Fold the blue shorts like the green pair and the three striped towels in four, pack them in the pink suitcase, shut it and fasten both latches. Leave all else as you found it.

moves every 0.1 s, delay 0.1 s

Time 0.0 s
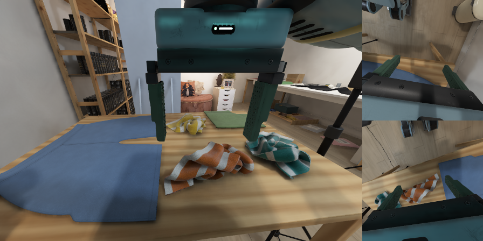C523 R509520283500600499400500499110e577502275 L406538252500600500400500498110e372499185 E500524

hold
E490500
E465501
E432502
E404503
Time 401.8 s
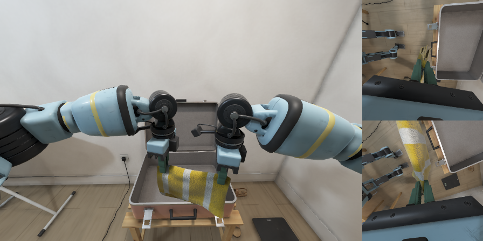C525 R532577311498600492519508598009e600538280 L488577320499600491518509598009e418529295 E506526

hold
hold
hold
hold
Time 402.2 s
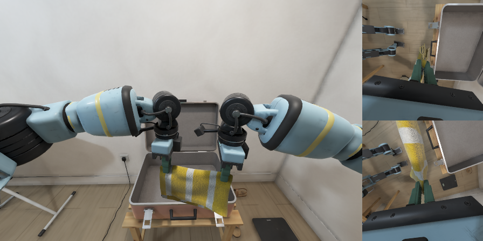C525 R532577312499600492518508598009e600539280 L488578320499600492517508598009e419529296 E506526

hold
L500500500
hold
hold
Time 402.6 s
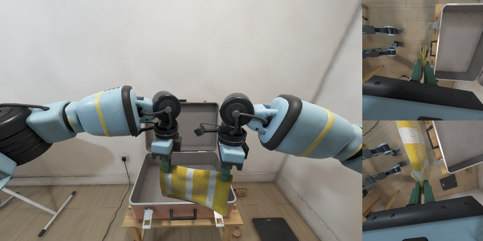C525 R532577312499600492518508598009e600539280 L488578320499600492517508598009e419529296 E506526

hold
R500500500500499500500 E493510
E482526
E475538
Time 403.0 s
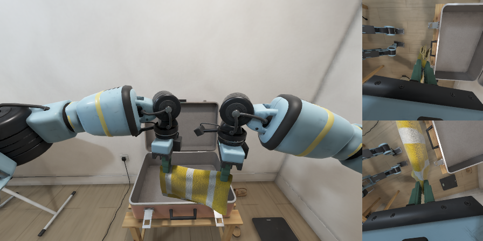C526 R532577312499600492517508598009e599538280 L488578320499600492516508598009e418529295 E505526

E479533
hold
hold
hold
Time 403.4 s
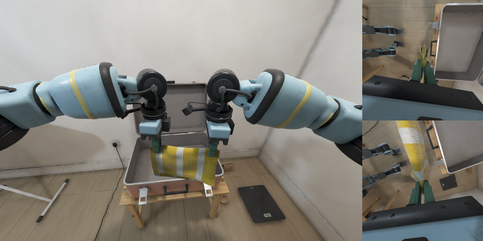C534 R524574316500600492508508599009e594535290 L480574319500600492508508599009e412526289 E500534

hold
hold
hold
hold
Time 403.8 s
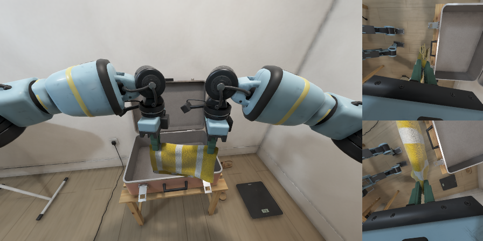C534 R523574316500600492507508599009e594535290 L479574319500600492507508599009e412525288 E500534

hold
hold
hold
B503498501
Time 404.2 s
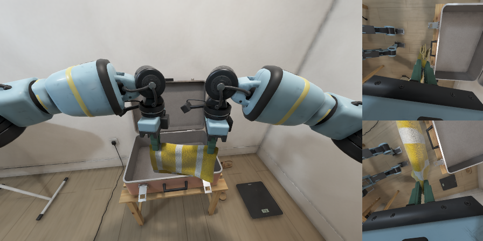C534 R523574316500600492507508599009e594535290 L479574319500600492507508599009e412525288 E500534

B509492503
B518485507
L502501503499499501500 B526479510
L502501503 B533474513
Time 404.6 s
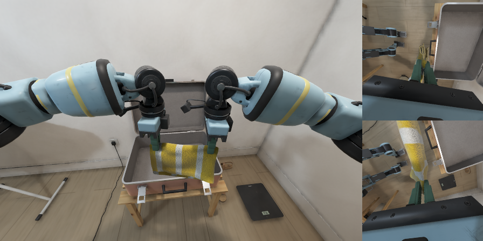C534 R523573316500600492507508599009e594535291 L479574319500600492507508599009e413526289 E500534

B538470515
B541467516
B542466516
B542467516
